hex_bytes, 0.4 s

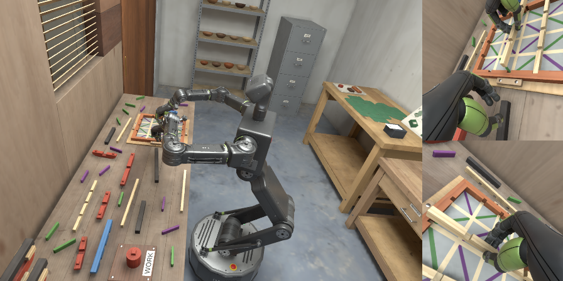R -188 902 1520, 0 100 1, -100 0 -2, 8, tips 15 35 125, 24 58 126, 6 57 126, -10 43 56, -22 41 51. L -160 890 1296, 0 100 0, 69 0 -73, 21, tips 15 -29 124, 24 -65 126, 6 -65 125, -10 -40 66, -22 -39 60. Base. Camera 984, 8 54 83, 99 -14 0

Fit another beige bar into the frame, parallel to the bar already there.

80880481A800800800FFF8008008008008008008008008008008008008008008008067FE7FF800800800C89800800800800800800800800800800800800800800800800800800
